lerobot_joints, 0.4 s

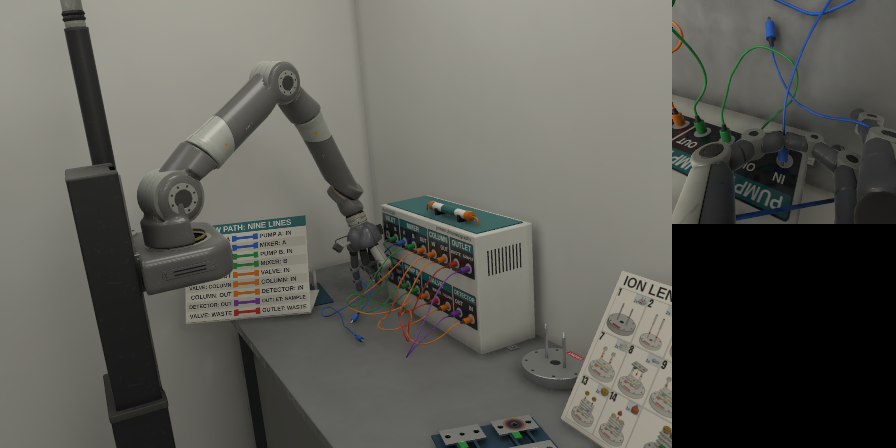R joints -17 50 6 102 -56 39 -44, 615 117 79, 18 -28 -94, -5 95 -29, 0, tips 0 -11 158, 30 95 176, 0 9 160, -30 82 181. Torso joints 960. Base. Camera -117 -1414 689, 36 90 -25, 91 -39 -11
{"j1.pos": -16.6, "j2.pos": 50.1, "j3.pos": 5.7, "j4.pos": 101.5, "j5.pos": -56.2, "j6.pos": 38.6, "j7.pos": -44.1, "grip.pos": 0, "thumb_x.pos": 0.0, "thumb_y.pos": -11.4, "thumb_z.pos": 157.6, "index_x.pos": 30.3, "index_y.pos": 94.6, "index_z.pos": 176.1, "middle_x.pos": 0.0, "middle_y.pos": 9.2, "middle_z.pos": 160.0, "ring_x.pos": -30.3, "ring_y.pos": 82.2, "ring_z.pos": 181.3, "t1.pos": 960.4, "forward.pos": 0.0, "left.pos": 0.0, "turn_left.pos": 0.0}

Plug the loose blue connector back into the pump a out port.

{"j1.pos": -20.6, "j2.pos": 51.0, "j3.pos": 4.0, "j4.pos": 100.7, "j5.pos": -58.7, "j6.pos": 39.8, "j7.pos": -42.5, "grip.pos": 0, "thumb_x.pos": 0.0, "thumb_y.pos": -5.1, "thumb_z.pos": 154.0, "index_x.pos": 30.3, "index_y.pos": 95.1, "index_z.pos": 175.9, "middle_x.pos": 0.0, "middle_y.pos": -1.2, "middle_z.pos": 154.2, "ring_x.pos": -30.3, "ring_y.pos": 94.2, "ring_z.pos": 175.9, "t1.pos": 959.9, "forward.pos": 0.1, "left.pos": 0.0, "turn_left.pos": 0.0}
